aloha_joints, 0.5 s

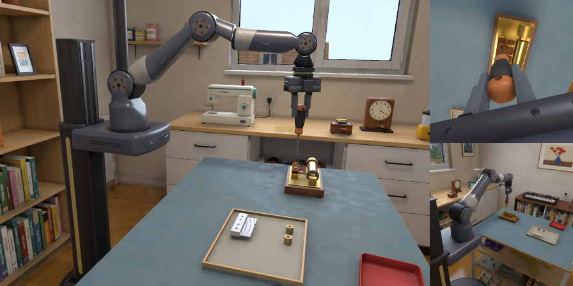R joints -4 61 32 0 86 63, 699 42 242, 0 1 -100, 86 51 1, 31. Torso joints 580. Base. Camera 779 -1085 422, -31 92 -26, 95 32 2
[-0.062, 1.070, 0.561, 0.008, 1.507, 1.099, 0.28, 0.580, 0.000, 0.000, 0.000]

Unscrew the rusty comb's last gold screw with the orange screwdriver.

[-0.067, 1.070, 0.562, 0.002, 1.500, 0.003, 0.19, 0.580, 0.000, 0.000, 0.000]
